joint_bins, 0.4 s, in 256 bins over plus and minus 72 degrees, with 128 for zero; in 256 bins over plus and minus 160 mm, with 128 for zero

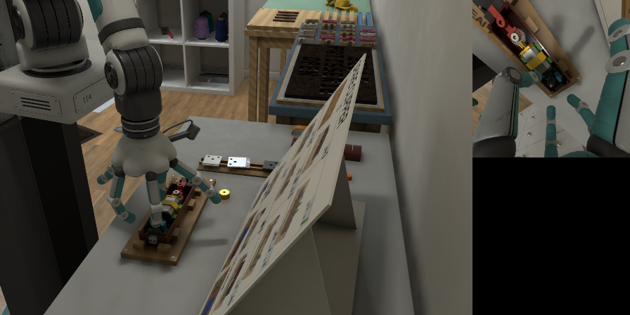R joints 33 19 129 0 32 52, 396 -215 882, 0 0 -100, 9 -100 0, 61, tips 0 -39 147, 110 -36 130, 23 31 147, -23 31 147, -114 -37 128. Torso joints 670. Base. Camera 770 -791 1364, -30 81 -50, 94 34 0

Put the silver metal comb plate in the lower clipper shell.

108 124 135 128 126 143 98 128 128 128 128 128 128 128 128 128 128 128 128 128 128 128 128 128 128 128
